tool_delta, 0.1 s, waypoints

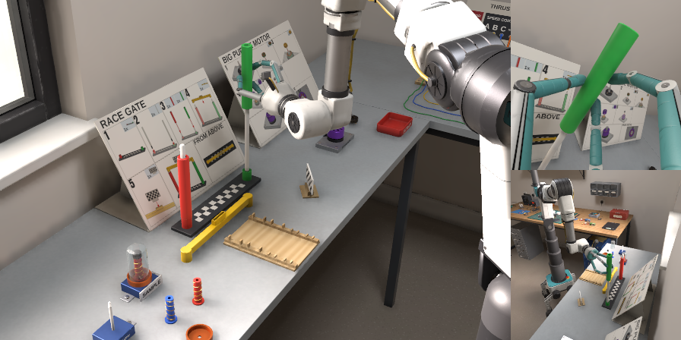R -12 642 1540, -45 2 89, 89 0 45, 34, tips 0 -22 201, 21 12 199, -21 12 200. Base. Camera 957, 0 51 86, 100 -1 0

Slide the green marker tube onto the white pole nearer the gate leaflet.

R474500501500500500486t500510497i498493499m502493499 B500500500
